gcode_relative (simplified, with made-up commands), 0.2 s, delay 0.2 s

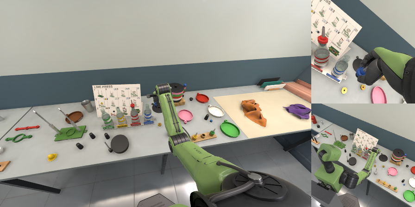R 662 -201 254, 0 0 -100, 99 -13 0, 24, tips 14 25 124, 25 63 126, 6 64 125, -10 44 56. Base. Camera 129 -25 783, 69 -22 -69, -30 -95 0

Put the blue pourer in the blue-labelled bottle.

G91 G1 X17.6 Y20.0 Z1.6 A0.3 B-0.4 C2.8 S8.6
